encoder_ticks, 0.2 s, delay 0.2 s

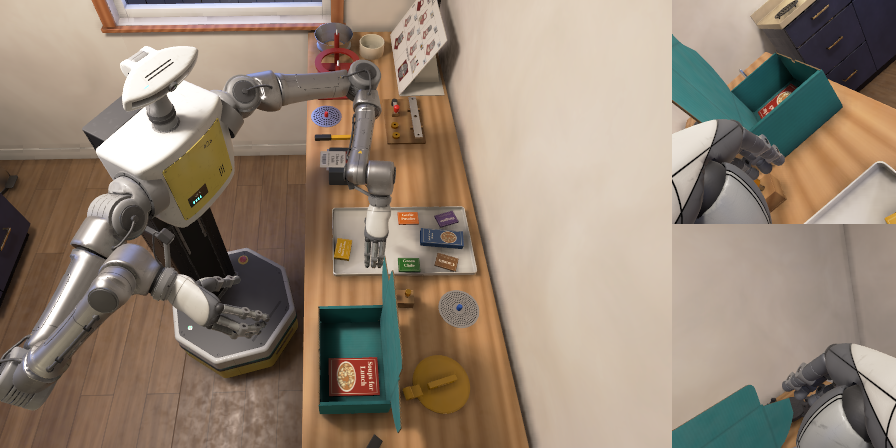R joints 24 79 22 132 -104 74 -88, 492 -270 1333, 44 65 -62, 87 -47 14, 104, tips 9 -10 133, 25 112 135, 7 113 135, -11 113 131. L joints 55 66 -67 123 71 -45 6, 572 158 985, 3 -1 -100, -43 90 -2, 104, tips 8 13 132, 25 -115 134, 6 -116 134, -11 -116 130. Torso joints 796. Base. Camera 841 -523 2194, -28 48 -83, 87 50 0
2316,2951,2298,3548,864,2892,1051,104,9,-10,133,25,112,135,7,113,135,-11,113,131,2678,2794,1291,3447,2854,1540,2111,104,8,13,132,25,-115,134,6,-116,134,-11,-116,130,796,0,0,2048

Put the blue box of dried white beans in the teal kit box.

2317,2952,2296,3548,863,2892,1051,104,9,-10,133,25,112,135,7,113,135,-11,113,131,2685,2822,1302,3286,3066,1558,1839,103,8,12,132,25,-115,134,6,-116,134,-11,-116,129,796,0,0,2048
